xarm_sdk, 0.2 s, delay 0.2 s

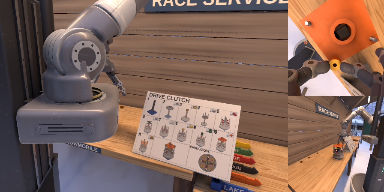R 88 479 233, 2 1 -100, 90 44 2, 19, tips 0 -24 159, 30 94 176, 0 18 160, -30 99 175. Base. Camera 172 -490 496, 12 96 -27, 99 -11 5
arm.set_servo_cartesian([87.5, 479.4, 233.4, 178.6, 0.0, 116.0])
arm.set_gripper_position(105)
arm.move_thumb(0.0, -24.2, 158.6)
arm.move_index(30.3, 94.5, 176.3)
arm.move_middle(0.0, 17.9, 160.5)
arm.move_ring(-30.3, 98.8, 175.0)
base.move(0.0, 0.0, 0.0)

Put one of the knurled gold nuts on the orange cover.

arm.set_servo_cartesian([87.0, 479.0, 225.7, 178.7, 0.0, 115.9])
arm.set_gripper_position(17)
arm.move_thumb(0.0, -17.7, 155.2)
arm.move_index(30.3, 94.9, 175.9)
arm.move_middle(0.0, 7.6, 155.2)
arm.move_ring(-30.3, 99.0, 174.9)
